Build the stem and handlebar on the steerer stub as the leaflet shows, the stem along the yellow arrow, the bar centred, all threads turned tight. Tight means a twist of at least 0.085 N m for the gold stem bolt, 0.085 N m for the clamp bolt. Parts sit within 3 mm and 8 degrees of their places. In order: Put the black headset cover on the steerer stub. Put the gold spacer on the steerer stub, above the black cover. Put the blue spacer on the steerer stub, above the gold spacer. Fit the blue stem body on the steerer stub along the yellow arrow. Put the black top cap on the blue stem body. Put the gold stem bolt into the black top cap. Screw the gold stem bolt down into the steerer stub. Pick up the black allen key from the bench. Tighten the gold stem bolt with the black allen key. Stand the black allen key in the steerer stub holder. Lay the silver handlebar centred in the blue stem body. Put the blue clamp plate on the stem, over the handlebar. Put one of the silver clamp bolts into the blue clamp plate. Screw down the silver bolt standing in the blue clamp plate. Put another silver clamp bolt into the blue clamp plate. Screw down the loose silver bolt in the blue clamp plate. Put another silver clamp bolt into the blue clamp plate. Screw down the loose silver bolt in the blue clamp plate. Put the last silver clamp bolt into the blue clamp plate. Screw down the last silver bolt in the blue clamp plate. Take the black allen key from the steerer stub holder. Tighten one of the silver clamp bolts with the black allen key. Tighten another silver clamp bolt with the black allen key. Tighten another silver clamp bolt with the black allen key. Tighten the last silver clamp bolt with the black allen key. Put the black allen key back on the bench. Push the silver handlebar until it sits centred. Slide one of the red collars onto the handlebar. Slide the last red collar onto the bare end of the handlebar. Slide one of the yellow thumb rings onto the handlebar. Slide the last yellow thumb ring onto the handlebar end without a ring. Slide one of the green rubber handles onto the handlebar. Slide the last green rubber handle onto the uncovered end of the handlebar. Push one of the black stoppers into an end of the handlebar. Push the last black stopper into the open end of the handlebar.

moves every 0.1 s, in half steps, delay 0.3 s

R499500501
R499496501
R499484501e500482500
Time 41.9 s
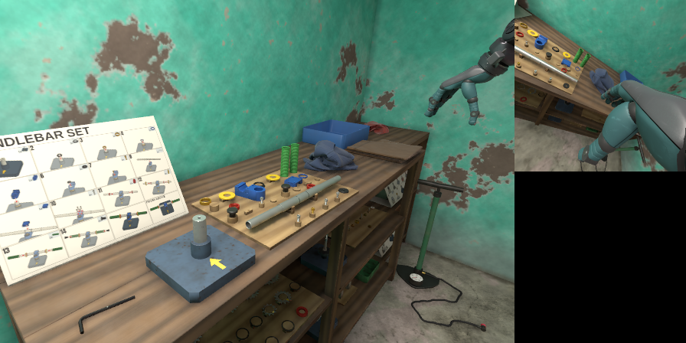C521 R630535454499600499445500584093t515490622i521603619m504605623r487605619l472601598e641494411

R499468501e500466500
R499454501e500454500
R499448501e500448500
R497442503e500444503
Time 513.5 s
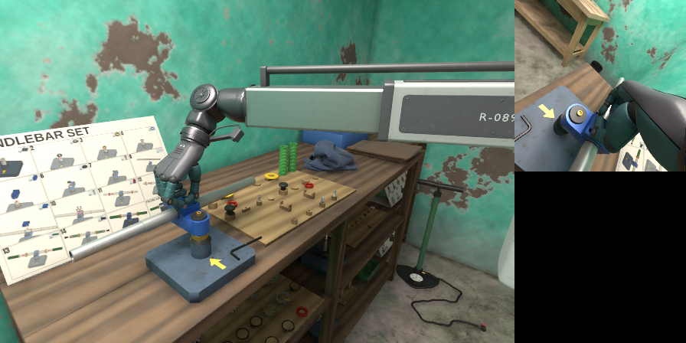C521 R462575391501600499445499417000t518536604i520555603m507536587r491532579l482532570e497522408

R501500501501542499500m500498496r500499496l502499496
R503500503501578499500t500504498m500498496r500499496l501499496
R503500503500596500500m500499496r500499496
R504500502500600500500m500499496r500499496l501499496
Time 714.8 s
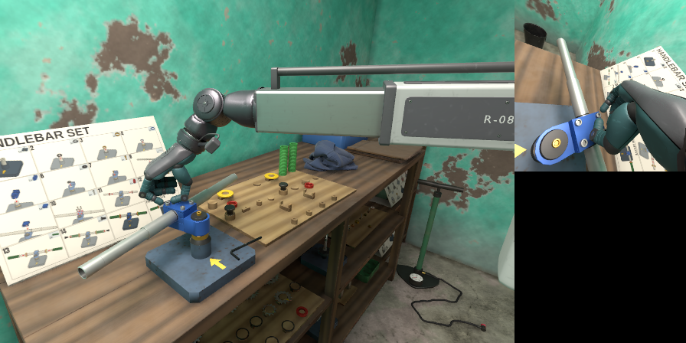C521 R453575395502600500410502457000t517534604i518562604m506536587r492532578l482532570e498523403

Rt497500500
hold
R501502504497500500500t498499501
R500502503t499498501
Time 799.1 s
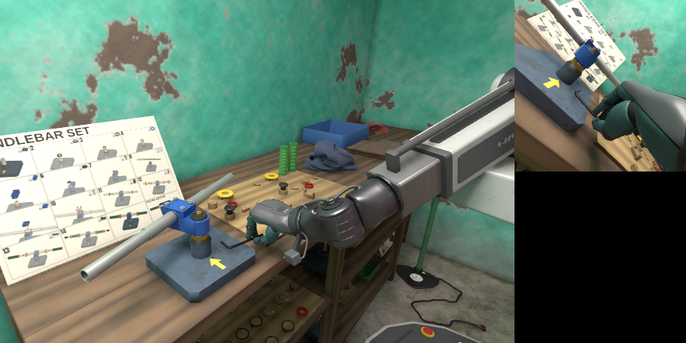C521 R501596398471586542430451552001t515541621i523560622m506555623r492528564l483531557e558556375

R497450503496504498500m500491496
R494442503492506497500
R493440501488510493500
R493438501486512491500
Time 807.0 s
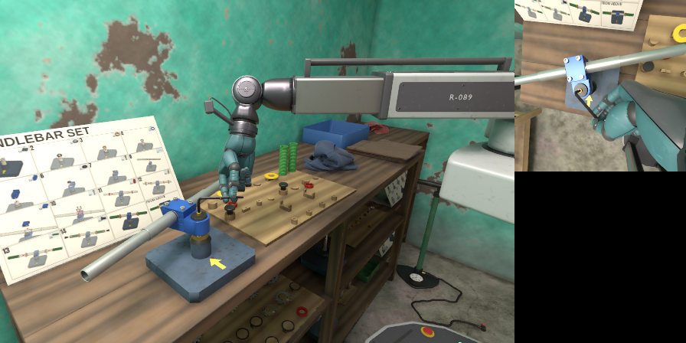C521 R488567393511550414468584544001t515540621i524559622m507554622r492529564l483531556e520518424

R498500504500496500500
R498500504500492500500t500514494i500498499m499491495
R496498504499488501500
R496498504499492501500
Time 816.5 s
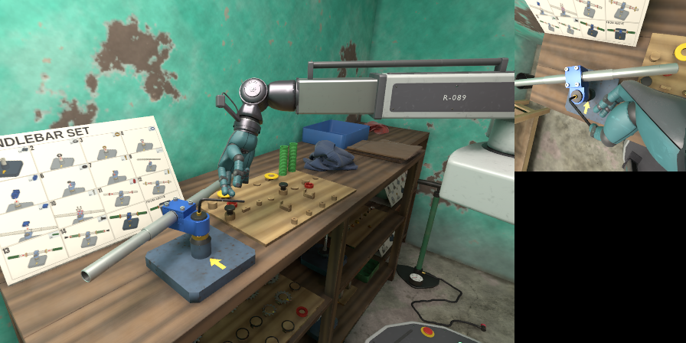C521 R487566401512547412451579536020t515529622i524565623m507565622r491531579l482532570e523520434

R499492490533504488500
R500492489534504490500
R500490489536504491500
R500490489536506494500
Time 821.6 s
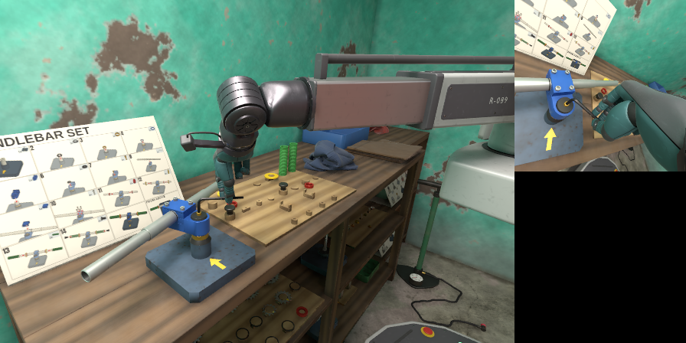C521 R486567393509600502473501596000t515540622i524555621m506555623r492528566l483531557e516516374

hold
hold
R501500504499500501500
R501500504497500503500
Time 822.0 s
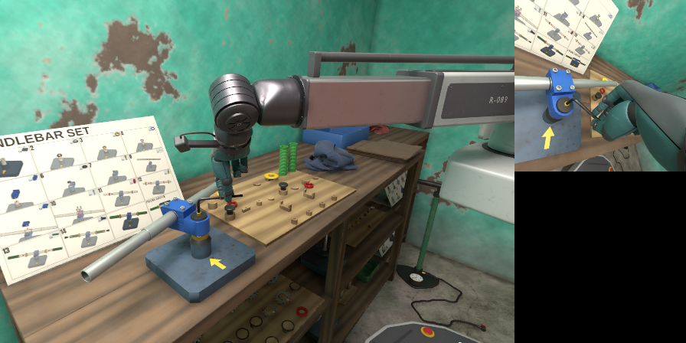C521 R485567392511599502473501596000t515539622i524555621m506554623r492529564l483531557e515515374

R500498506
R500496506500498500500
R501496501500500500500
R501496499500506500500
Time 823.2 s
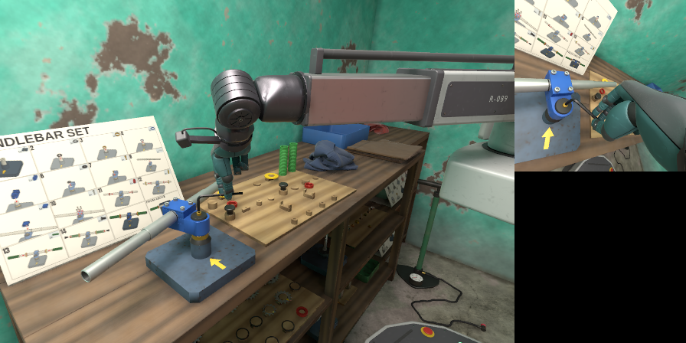C521 R485565393510600501473502596000t515539622i524555621m507554623r492529564l483531557e516514374

hold
hold
R501498504
hold
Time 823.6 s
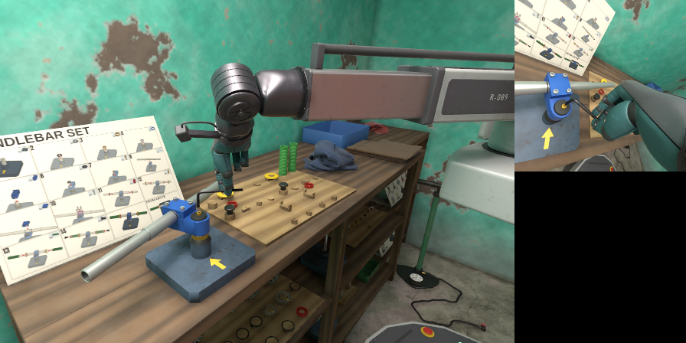C521 R485564393510600501474502596000t515539622i524555621m507554623r492529564l483531557e516512374

R500498503
hold
R497494503497496497500
R494488505496490493500
R490486507493484490500
R487492507489478488500
R484496507489474488500
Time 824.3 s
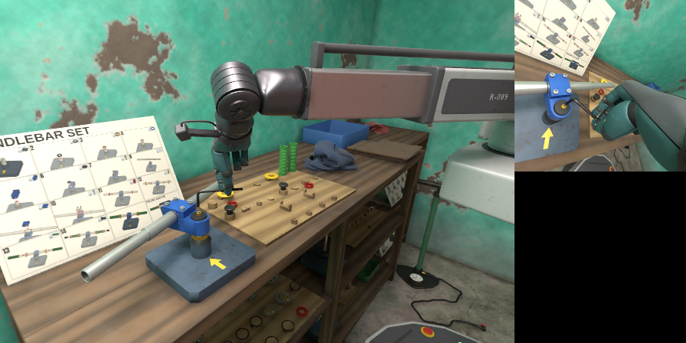C521 R485563393511599500472503596000t515539622i524555621m507554623r492529564l483531557e515510375

R483496508489474488500
R484498507488474490500
R484498507488474490500
R484498509489472491500
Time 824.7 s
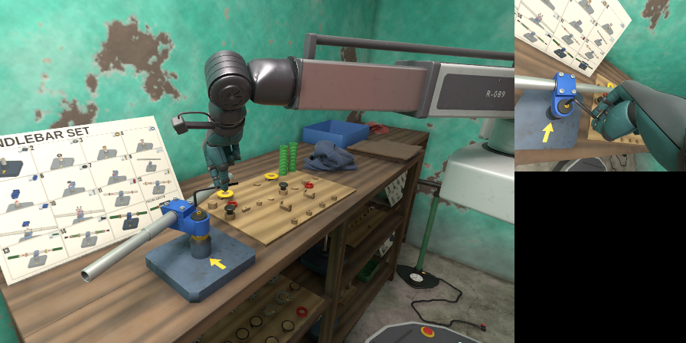C521 R482561393521598496456513589000t515539622i524555621m507554623r492529564l483531557e511508380

R483498508489472491500
R484498507489472491500
R484498507489472494500
R486498508490472495500
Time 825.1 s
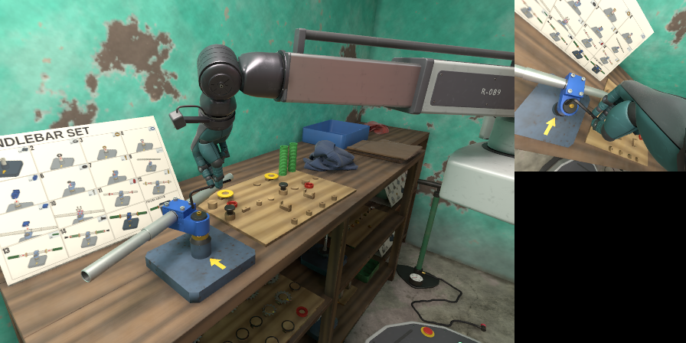C521 R479561394530595493440524576000t515539622i524555621m507554623r492529564l483531557e508506386

R486498508490472495500
R484498507489472497500
R484498507489472497500
R484498507490470498500
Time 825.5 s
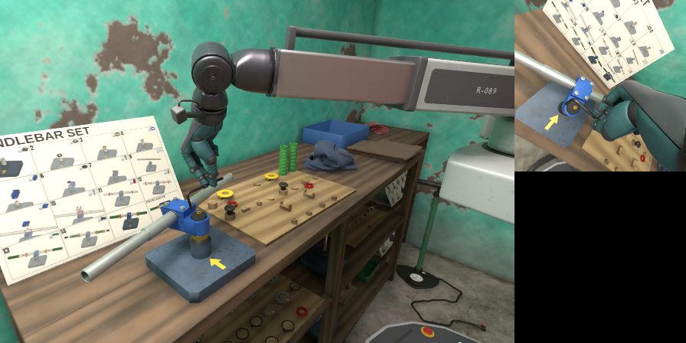C521 R476561395536593492429532562000t515539622i524555621m507554623r492529564l483531557e505505390

R484498507490470501500
R484496507490472501500
R484496507490472501500
R484498507491470503500
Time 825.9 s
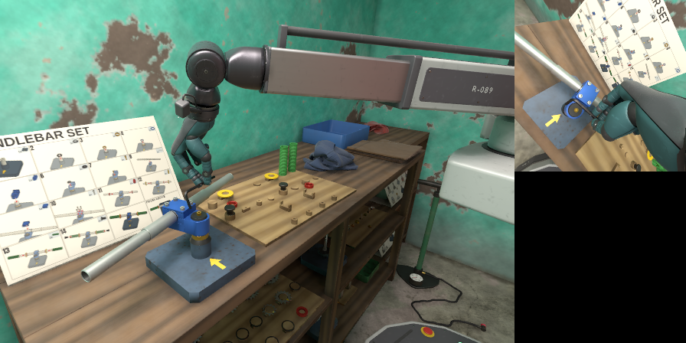C521 R472561396540591494417539539000t515539622i524555621m507554623r492529564l483531557e502504396

R486498508493470504500
R486498508491472505500
R486496505491472505500
R486496505493470507500
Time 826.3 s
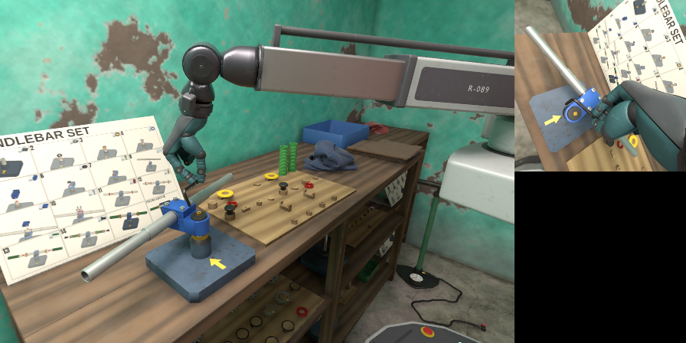C521 R468560397540592497410540517000t515539622i524555621m507554623r492529564l483531557e499504401

R484498507493470510500
R486498508494472511500
R486498508494472511500
R484498507494472511500
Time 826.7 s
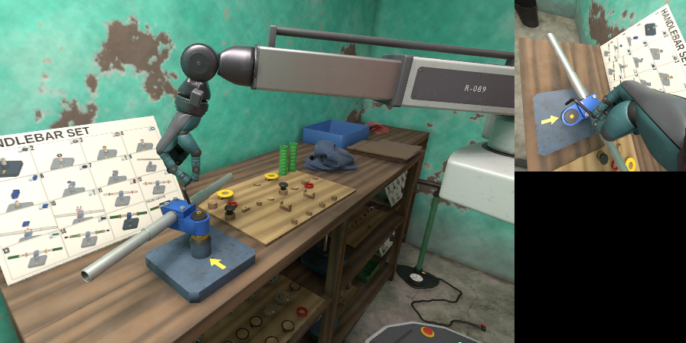C521 R465560398536593500407536493000t515539622i524555621m507554623r492529564l483531557e498504406

R484498507495474513500
R486496508497474514500
R487496507497474514500
R487498507498474516500
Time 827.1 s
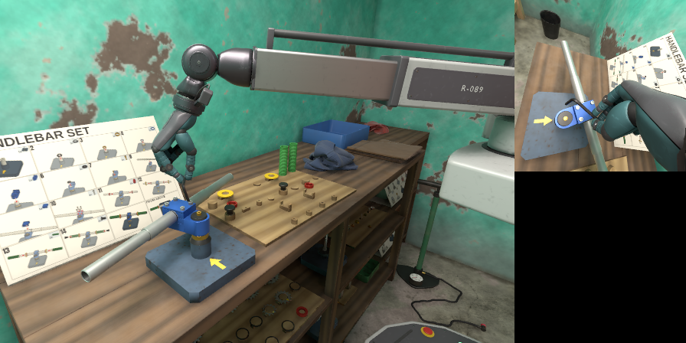C521 R461560399528596503408528474000t515539622i524555621m507554623r492529564l483531557e497504410

R487498507498474518500
R487498507498476518500
R486500508499476520500
R487506507499478517500
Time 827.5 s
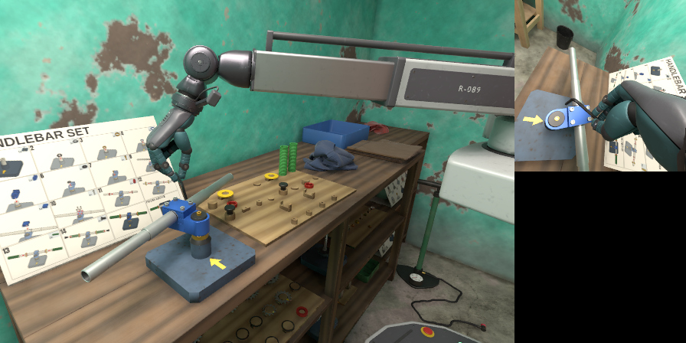C521 R457559400515599506413516453000t515539622i524555621m507554623r492529564l483531557e498506414

R490514507500484514500
R494516505501490510500
hold
hold
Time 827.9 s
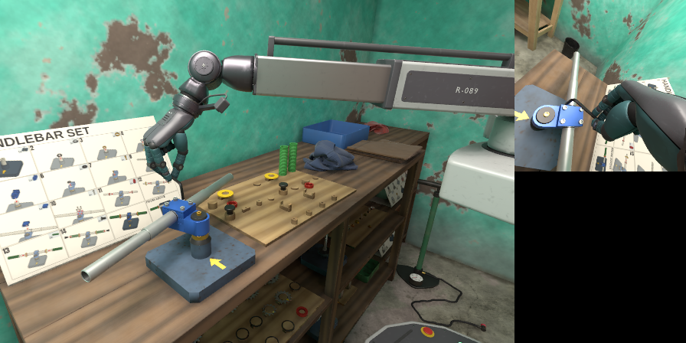C521 R454560401502600507420506440000t515539622i524555621m507554623r492529564l483531557e498508417

hold
R499504499499490501500
R499508496499482501500
R499506499499488501500
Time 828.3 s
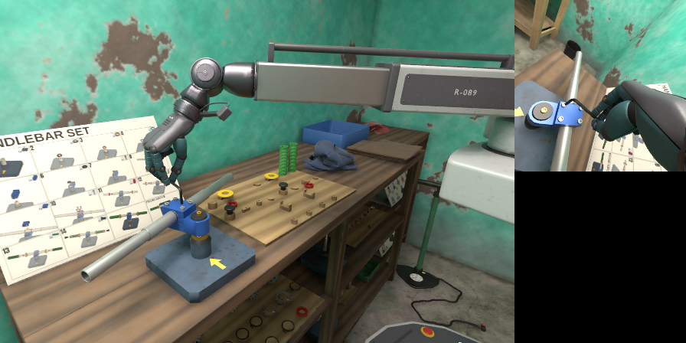C521 R453562401497600508423502436000t515539622i524555621m507554623r492529564l483531557e499511418

Ri498493498m499491496
R500500503
R499502501
hold
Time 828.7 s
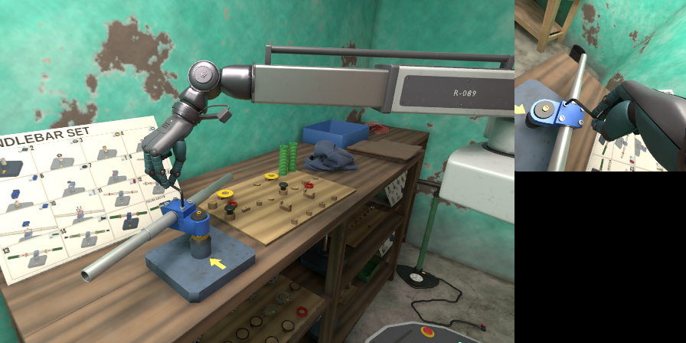C521 R452564400495600507429501430000t515539622i524555621m507554623r492529564l483531557e498512419

hold
R500500503
R500502503
hold
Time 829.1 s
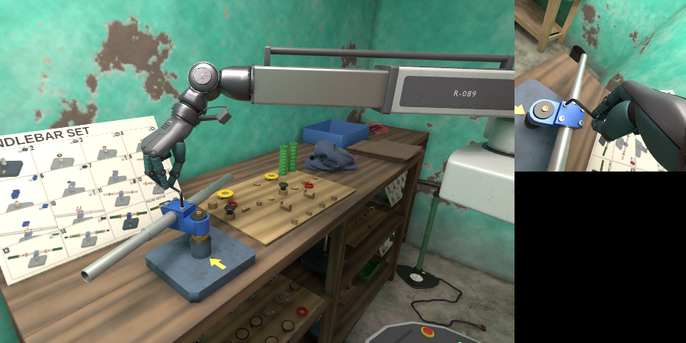C521 R452564400495600507428501430000t515539622i524554621m507554623r492529564l483531557e497513419

hold
R500500503
R501502504
hold
R500500503500498500500
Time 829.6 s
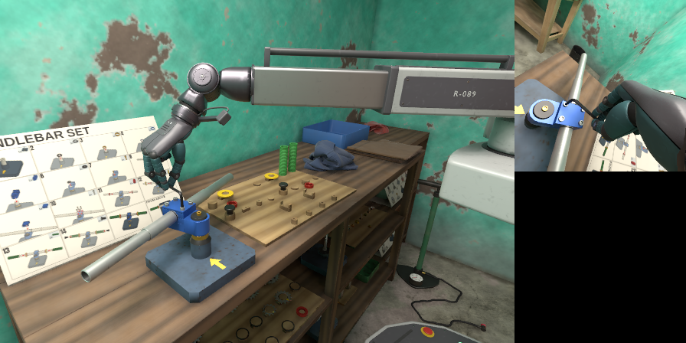C521 R452564400495600507428501430000t515539622i524554621m507554623r492529564l483531557e497513419

R497500500500492500500
R497498500500486500500
R499498501
R499498501499496499500
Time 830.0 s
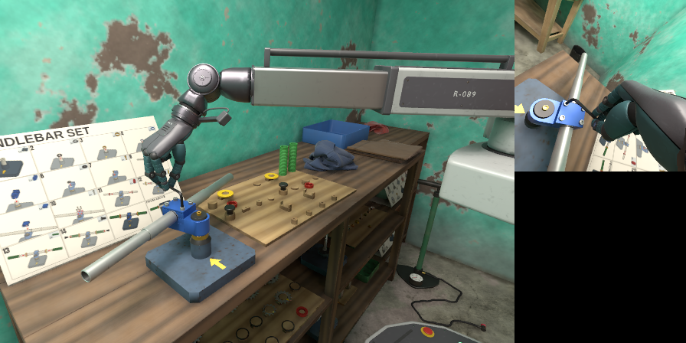C521 R452565400495600507430501429000t515539622i524554621m507554623r492529564l483531557e496513419

R497500500499496499500
R496500498500494500500i499495498m499491495
R496500498
R500498500
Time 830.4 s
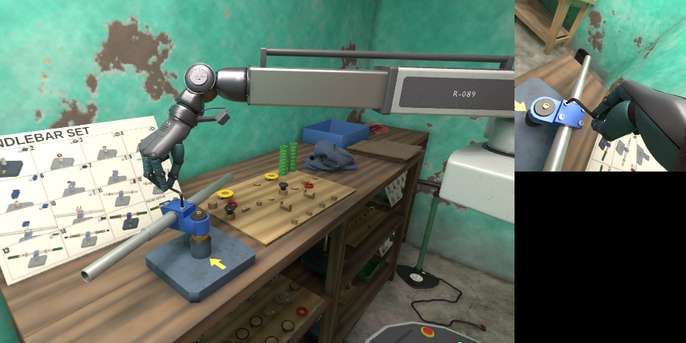C521 R451565399495600506434501425000t515539622i524554621m507554623r492529564l483531557e495513420

R505498506499508501500
R508500509499516501500
R507500507500512500500
hold
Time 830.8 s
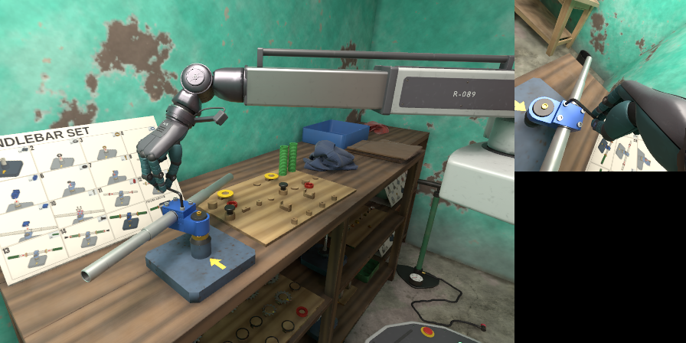C521 R451565399495600506435501424000t515539622i524554621m508554622r492529564l483531557e495513419

hold
R500498503500498500500
R501498504500494500500
R501498504
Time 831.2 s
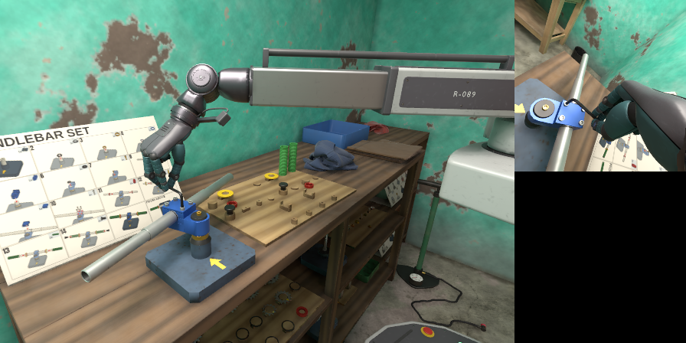C521 R452565399495600506430501428000t515539622i524554621m508554622r492529564l483531557e496513419

hold
R501498504500506500500
R500498506500510500500
hold
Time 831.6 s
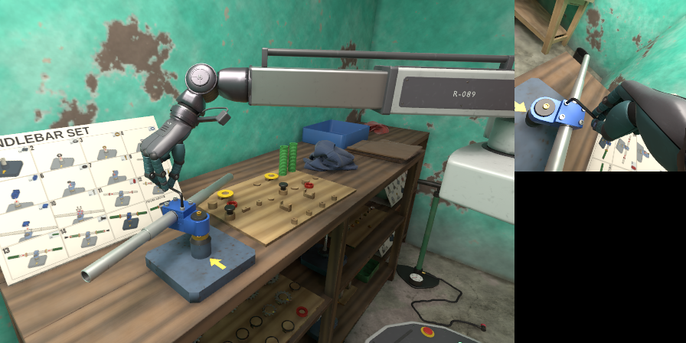C521 R452565400495600506432501427000t515539622i524554621m507554622r492529564l483531557e496513419

R501498504500504500500
R501498504500508500500
R501498504500512500500
hold
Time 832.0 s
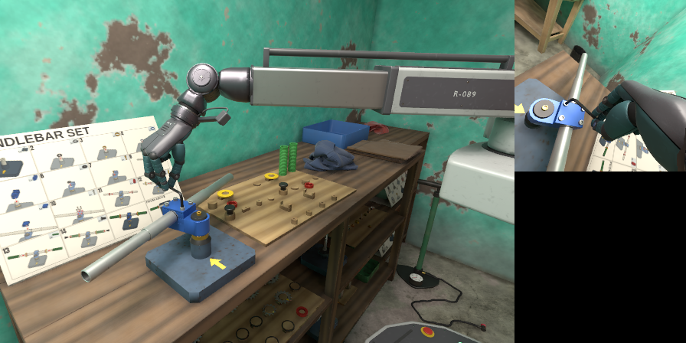C521 R452565400495600507429501430000t516539622i524554621m508554622r492529564l483531557e497513419

hold
R500500500500494500500
R499500496500488500500
hold
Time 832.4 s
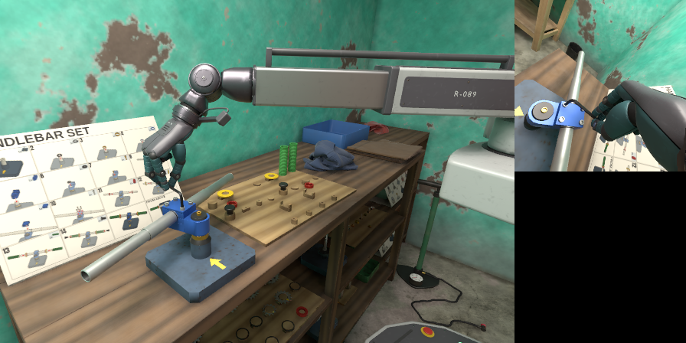C521 R452565400496600507425502434000t516539622i524554621m508554622r492529564l483531557e498513418

R500500500499496501500
R503500500499492501500
R503500500500488500500t503517493i499496499m498490495
hold
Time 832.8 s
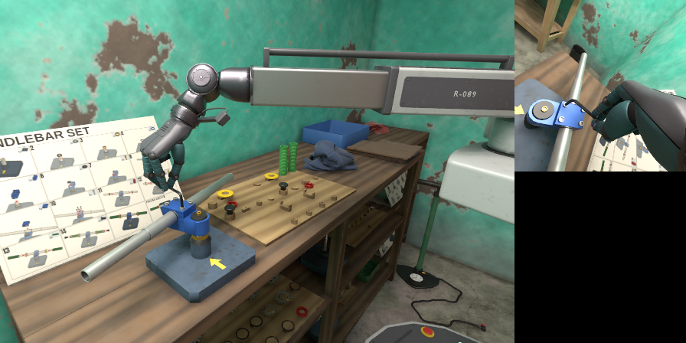C521 R452565399495600507428501430000t515539622i524554621m508554622r492529564l483531557e497513418

R501500501499496499500
R501500501499494499500
R500500503500492500500
hold
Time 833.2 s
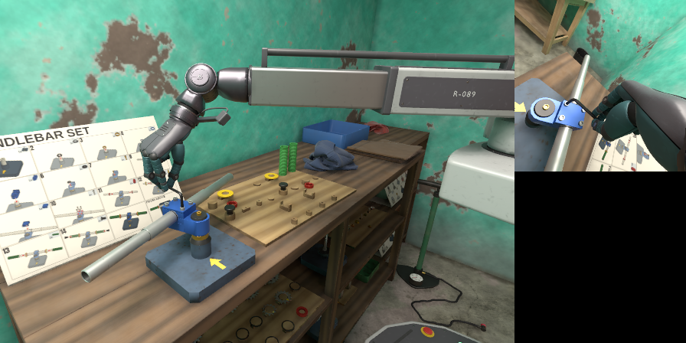C521 R452565399495600506433501426000t515539622i524555621m507554622r492529564l483531557e496513419

R500500503500500500500
R503500506500510500500
R505500506500520500500
R507500507500524500500
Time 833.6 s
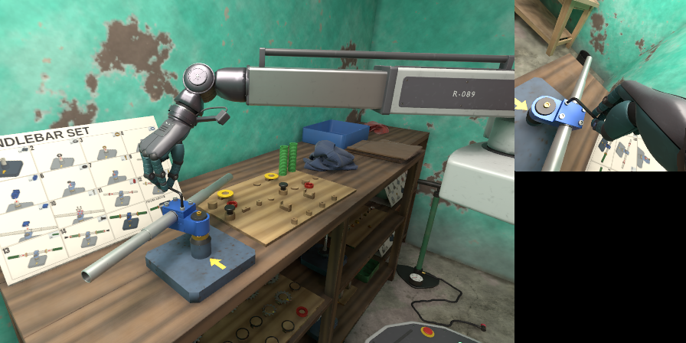C521 R452565399495600506436501423000t516539622i524555621m507553622r492529564l483531557e495513420

R505500509500522500500
hold
hold
R497500500499492501500
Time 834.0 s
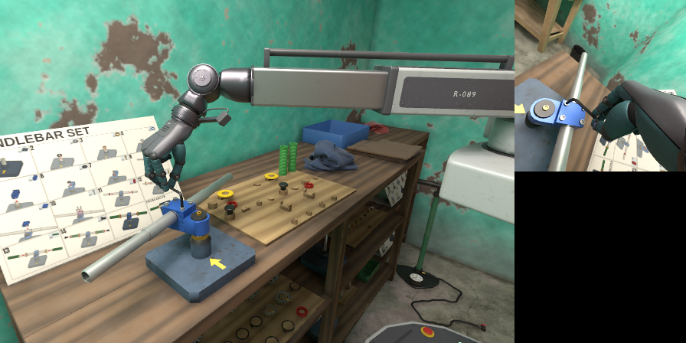C521 R452565400496600507426502433000t515539622i524555621m507554622r492529564l483531557e499514418

R496500498499486501500
R499500499500490500500
hold
hold
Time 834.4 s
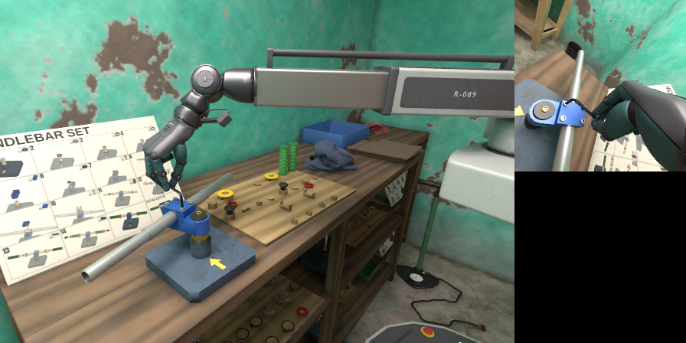C521 R452565400495600506426501432000t515539622i524555621m507554622r492529564l483531557e498514419

R501494501
R501490501
R500488503
R500486503
